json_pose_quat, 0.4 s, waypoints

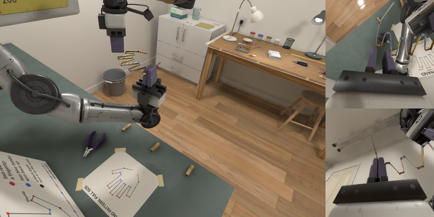R 474 88 369, 0 0 100, -98 -18 0, 0. L 325 103 392, 0 0 -100, 73 -69 0, 18. Camera 760 -288 632, -40 65 -65, 81 58 9
{"right": {"position": [0.474, 0.088, 0.369], "rotation": [0.642, 0.001, -0.001, 0.767], "gripper": 0.000}, "left": {"position": [0.325, 0.103, 0.392], "rotation": [0.000, 0.918, 0.396, 0.002], "gripper": 0.018}}

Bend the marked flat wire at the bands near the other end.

{"right": {"position": [0.474, 0.087, 0.369], "rotation": [0.643, 0.001, -0.001, 0.766]}, "left": {"position": [0.326, 0.099, 0.380], "rotation": [0.001, 0.913, 0.408, -0.002]}}
